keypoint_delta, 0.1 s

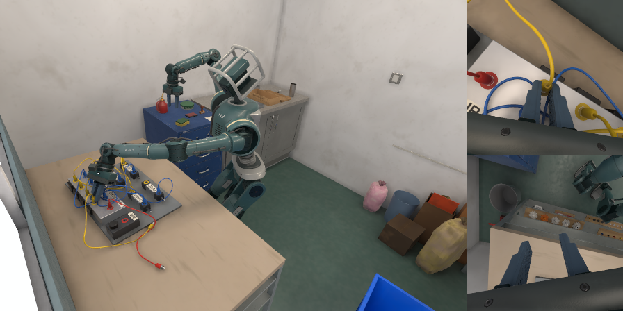R -322 553 1434, -3 100 -1, 94 2 -34, 40. L -524 745 795, -21 81 -54, -93 1 37, 12. Base. Camera 817, 4 52 85, 100 -8 0

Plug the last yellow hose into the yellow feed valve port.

R497501498501500500501499500 L500528498513504499491504508 B500500500
